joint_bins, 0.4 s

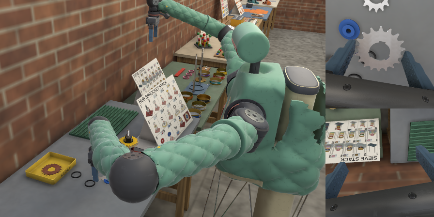R joints 142 78 -116 104 -74 112 -153, 609 -591 1261, 0 0 -100, 0 100 0, 110. L joints 110 61 -119 126 91 -75 53, 613 285 913, 0 0 -100, 17 99 0, 76. Torso joints 618. Base. Camera 188 1299 1738, 16 -88 -44, -98 -20 4

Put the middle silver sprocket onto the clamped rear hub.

128 128 128 129 128 128 128 255 137 104 142 135 146 122 155 155 129 128 128 128
